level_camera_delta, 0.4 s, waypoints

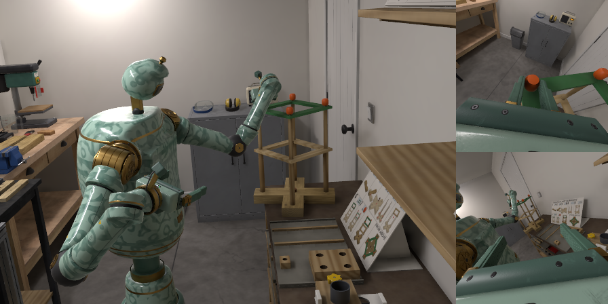R -144 424 1127, 52 7 85, 82 23 -52, 110. L 110 426 2105, -21 50 84, 97 1 24, 29. Base. Camera 911, -2 30 95, 100 7 0

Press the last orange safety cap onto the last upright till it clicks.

R500500500 L499517503500500500471 B500500500
